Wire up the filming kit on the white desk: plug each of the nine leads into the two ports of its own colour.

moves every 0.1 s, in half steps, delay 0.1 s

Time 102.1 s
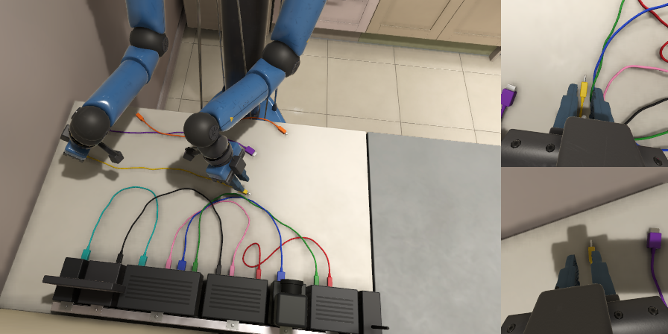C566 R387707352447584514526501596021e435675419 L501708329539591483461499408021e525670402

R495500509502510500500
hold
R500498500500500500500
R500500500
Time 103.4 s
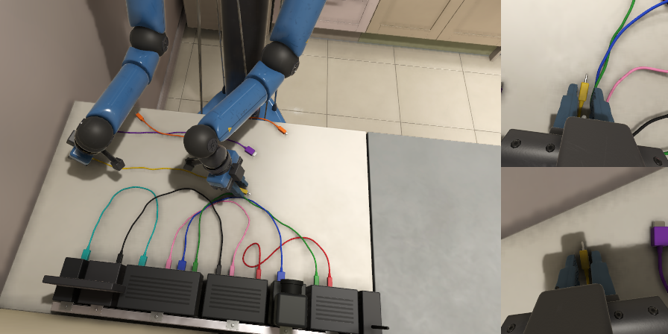C566 R386718353448584518532500595021e435675421 L500717328540591485466500406021e524669401

hold
R500500500500500500479 L500500502500500500479
hold
hold
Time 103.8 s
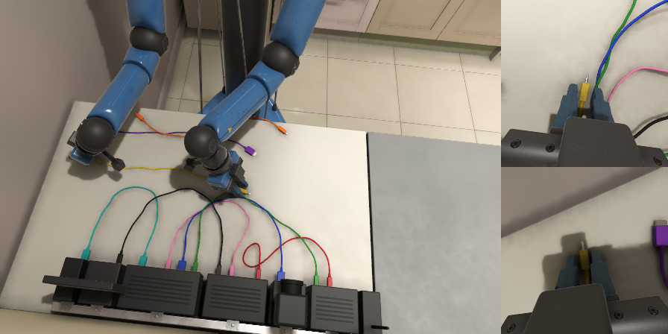C566 R386718353448584517532500595021e435675421 L500718328540591485466499406019e524669401

hold
hold
hold
hold
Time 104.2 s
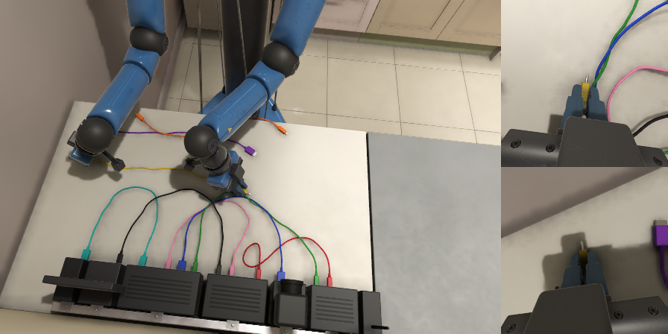C566 R386718353448584517532500595010e435675421 L500718328540591485466499406010e524669402

hold
R500470500 L500472500
R500442500 L500446500
R502442500 L500444500
R502454502 L502456500
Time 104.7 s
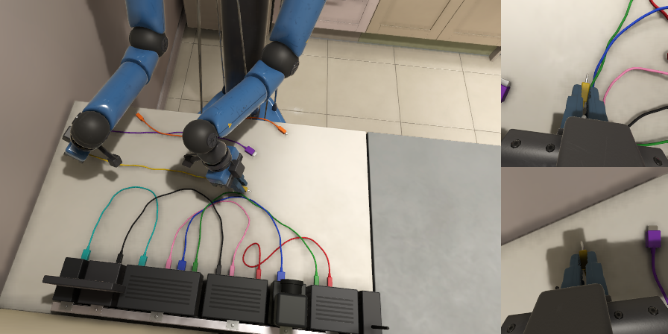C566 R386710353448584517532500595010e435675420 L500710328539591485465499406010e524669401

R500474502 L502474500
hold
hold
hold
